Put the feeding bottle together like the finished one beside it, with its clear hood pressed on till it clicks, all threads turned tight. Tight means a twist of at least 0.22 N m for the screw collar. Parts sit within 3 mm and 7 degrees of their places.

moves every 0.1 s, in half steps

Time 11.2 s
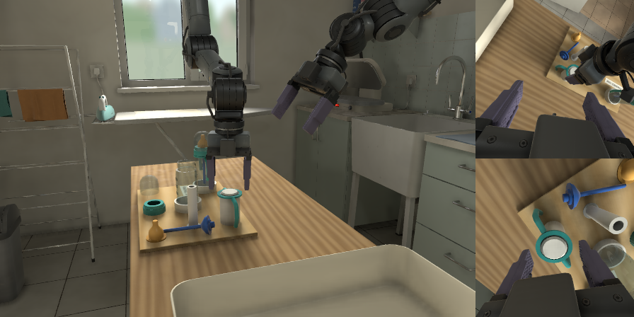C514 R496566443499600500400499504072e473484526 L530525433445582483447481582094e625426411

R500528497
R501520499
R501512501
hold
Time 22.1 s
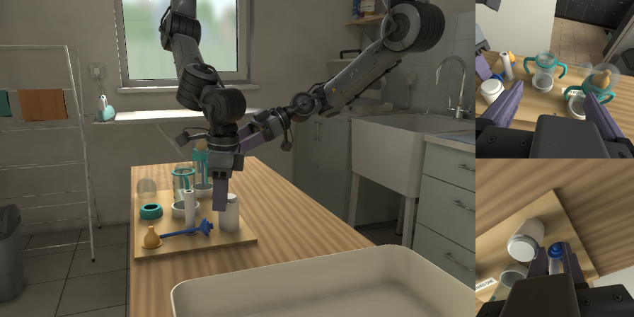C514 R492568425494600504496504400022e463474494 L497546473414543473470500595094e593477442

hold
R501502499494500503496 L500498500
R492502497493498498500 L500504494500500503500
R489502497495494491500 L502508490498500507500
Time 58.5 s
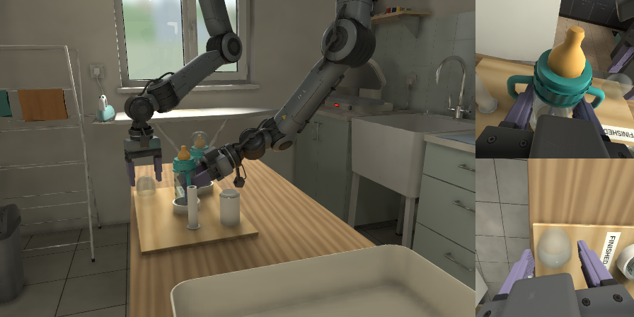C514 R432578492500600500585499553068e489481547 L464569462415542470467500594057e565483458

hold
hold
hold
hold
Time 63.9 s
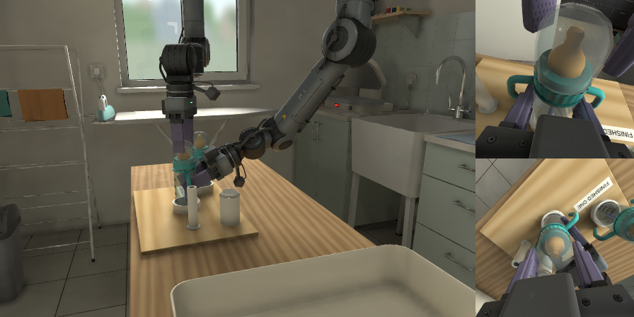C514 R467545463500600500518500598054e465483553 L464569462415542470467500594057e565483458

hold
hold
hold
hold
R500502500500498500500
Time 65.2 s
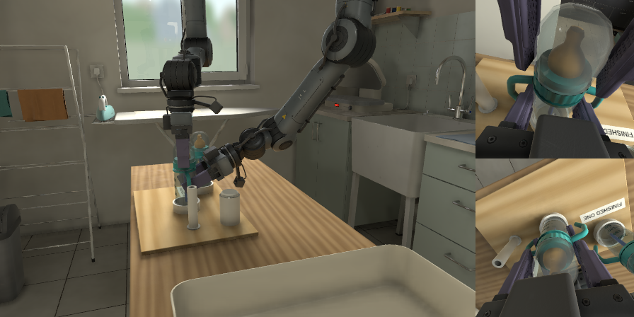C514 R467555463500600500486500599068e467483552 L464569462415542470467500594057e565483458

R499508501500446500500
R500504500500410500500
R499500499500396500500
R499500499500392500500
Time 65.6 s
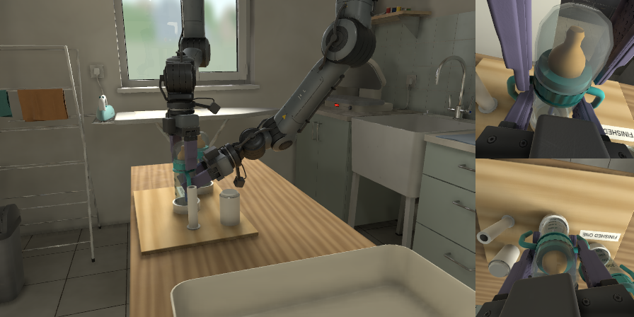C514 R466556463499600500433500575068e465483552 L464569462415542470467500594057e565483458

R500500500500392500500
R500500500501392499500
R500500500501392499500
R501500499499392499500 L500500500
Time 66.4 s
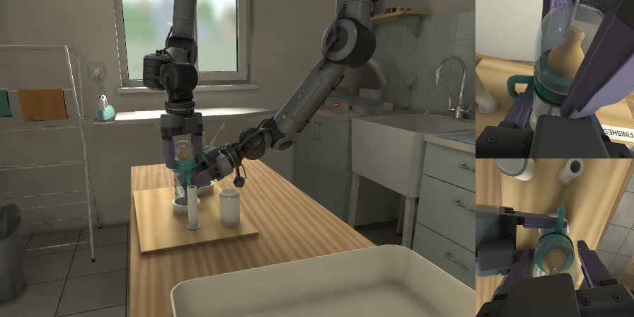C514 R466556463500600500432500427068e454483543 L464569462415542470467500594057e565483458

R501500499500394500500
R499500499500394500500
R499500499501392499500
R500500500501392499500
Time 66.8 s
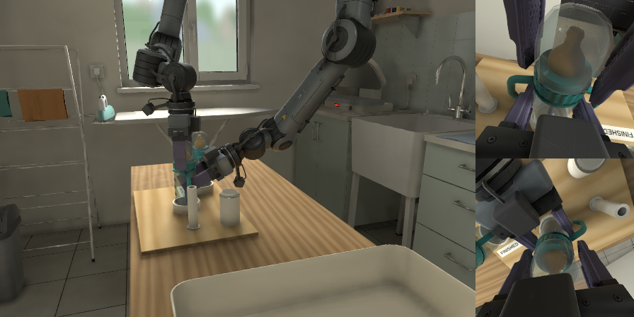C514 R467556463500600500508500400068e441481535 L464569462415542470467500594057e565483458

R500500500500394500500
R500500500500394500500
R500500500500392500500
R500500500500400500500
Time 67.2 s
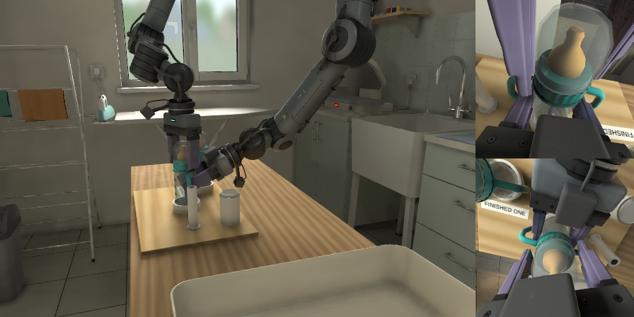C514 R467556463500600500578500438068e429476527 L464569462415542470467500594057e565483458

R500500500501438499500
hold
hold
hold
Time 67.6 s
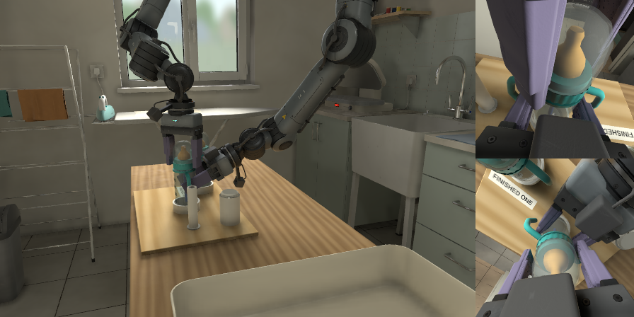C514 R467556463500600501592500462068e426474525 L464569462415542470467500594057e565483458

R500500500500500500486
hold
hold
hold
hold
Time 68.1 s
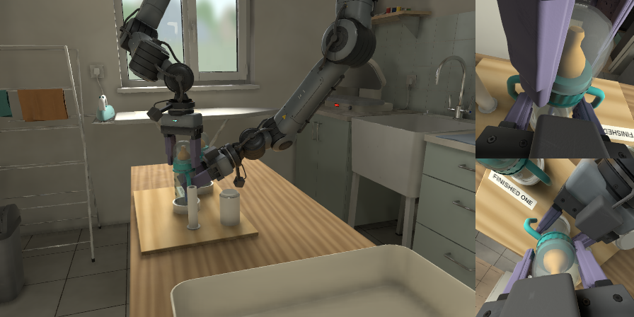C514 R467556463500600501592500462057e426474525 L464569462415542470467500594057e565483458

hold
R500500500500508500494
R500500500500544500500e520512520
R500500500500582500500
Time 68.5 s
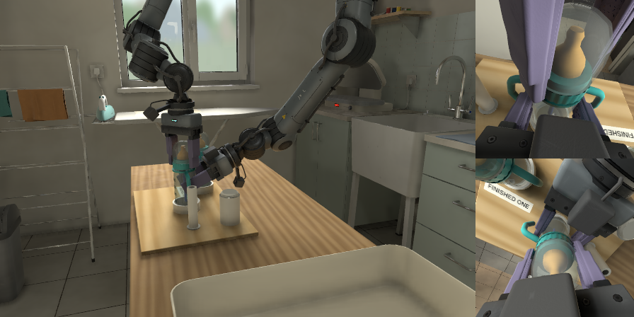C514 R467556463500600500581500442057e428475526 L464569462415542470467500594057e565483458

R500502503500600500500
R499500501499602501500
R500500500499602501500e553524536
R501500501500602500500
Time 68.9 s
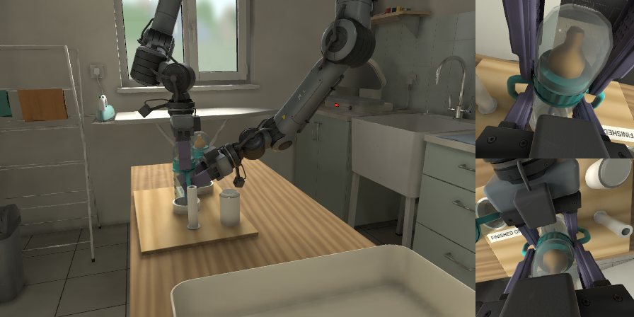C514 R467556463500600500517500401057e438480534 L464569462415542470467500594057e565483458

R503500500500604500500
R500500500500602500500
R501502501500602500500
R501502501500602500500
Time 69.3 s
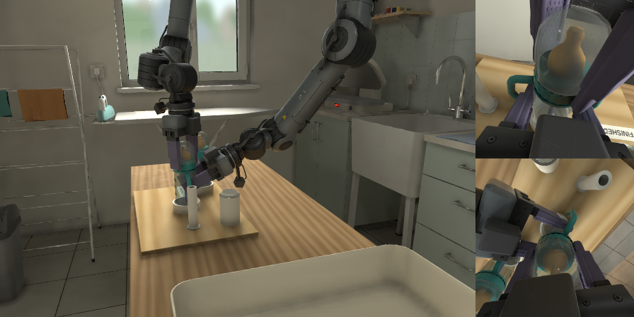C514 R467556463501600500442500418057e450483541 L464569462414542470467500594057e565483458

R501500501500602500500
R500500500500602500500
R501502499501602501500
R501502499501602501500
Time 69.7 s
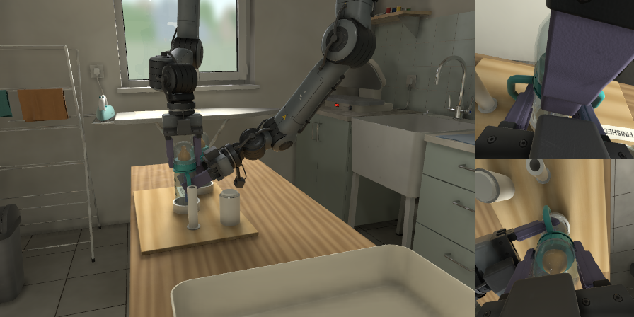C514 R467556463500600500401500483057e459484547 L464569462414542470467499594057e565483458

R501500499500602500500
R500500500500602500500
R501502499500602500500
R501502499500602500500
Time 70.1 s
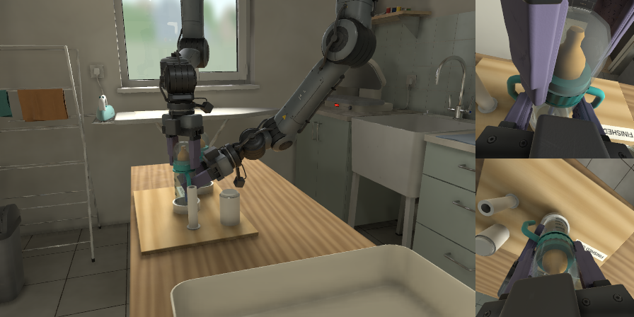C514 R467556463500600500419500558057e464483551 L464569462415542470467499594057e565483458

R500500500500600500500
R500502500500600500500
R499502499501602501500
R499502499501602501500
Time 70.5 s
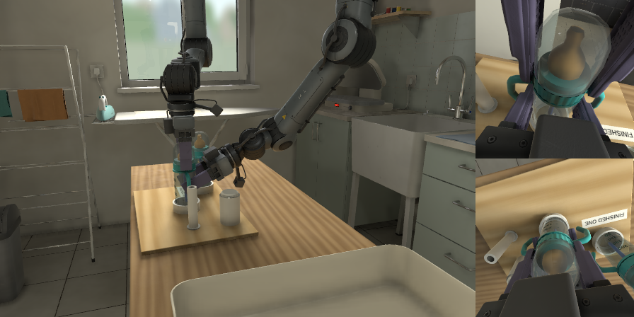C514 R467557463500600500482500598057e467483552 L464569462415542470467499594057e565483458

R500502500500602500500
R500502500500602500500
R500502500500602500500
R500502500500602500500
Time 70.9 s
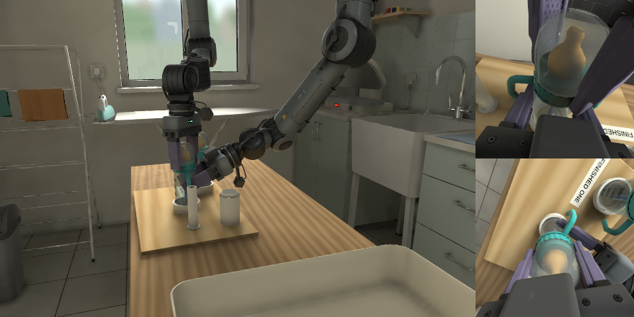C514 R467557463500600500557500582057e470483550 L464569462415543470467500594057e565483458

R500502500500602500500
R500502500500602500500e516500485
R500502500500604500500
R500502500500602500500
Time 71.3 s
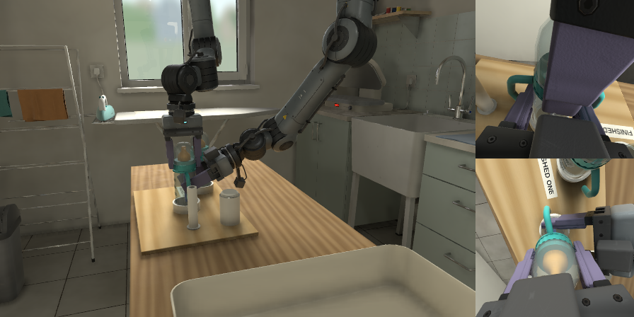C514 R467557463500600500598500521057e475484547 L464569462414542472469500595057e565483457

R500502500500586500500
R500500500500566500500
R500500500500538500500
hold
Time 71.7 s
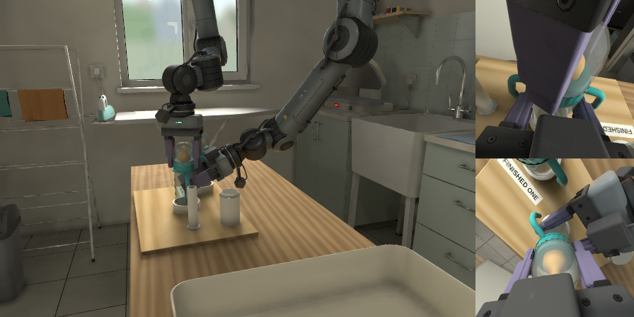C514 R467557463500600500599500484057e479483544 L464569463414542473470500595057e565483456

hold
hold
R500500500500504500515 L499500499500494500511
hold
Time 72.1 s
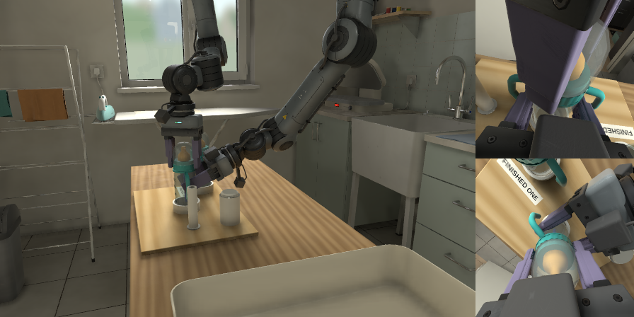C514 R467557463500600500599500484057e479483544 L464569463414542471468500595057e565483457

hold
hold
L501500501
hold
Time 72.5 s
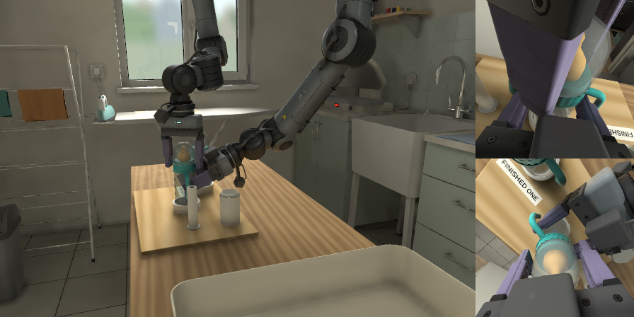C514 R467557463500600500598500482072e480483544 L464569462414542470467500594068e565483458

R501490499 L508496503
R501472499 L524488508
R499450499 L540480515
R499430499 L553474517
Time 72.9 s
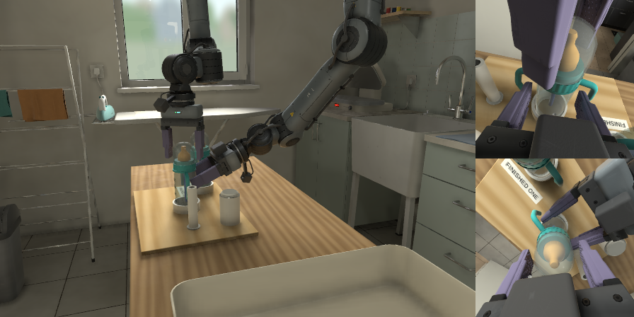C514 R467549463500600500598500482072e471484544 L471566465415543470466500594068e570483456

R499420499e366494488 L557466519
R499420501 L561458520
R500430503 L557460522
R501446501 L546468515
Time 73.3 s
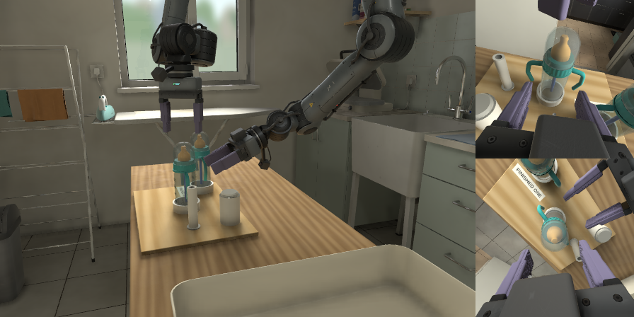C514 R467533463500600500598500482072e445482541 L483557469415543470466500594068e582481451

R500464500 L526480509
L511492503
hold
R500500500
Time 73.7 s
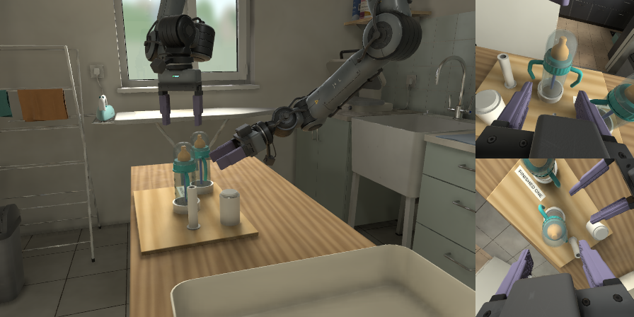C514 R467530463500600500598500482072e440480540 L486556470415542470466500594068e586480450

hold
hold
hold
hold
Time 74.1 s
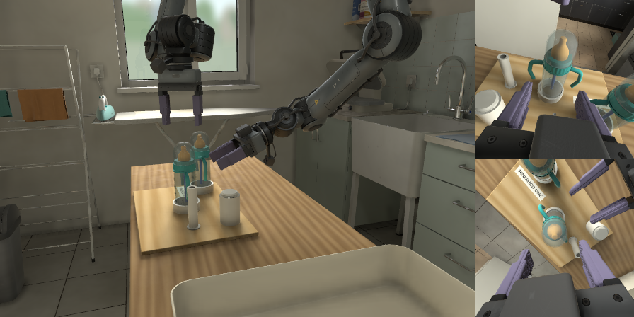C514 R467530463500600500598500482072e440480540 L485556470415542470466500594068e586480450

hold
hold
hold
hold
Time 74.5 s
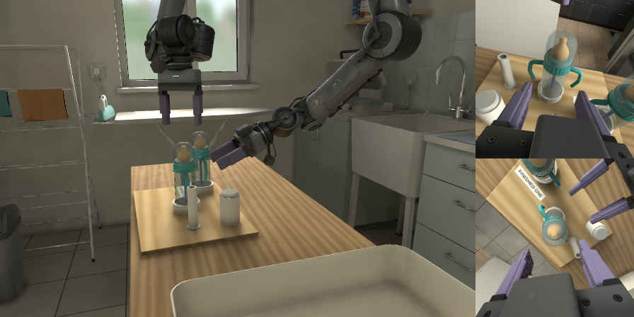C514 R467530463500600500598500482072e440480540 L485556470415542470466500594068e586480450

done
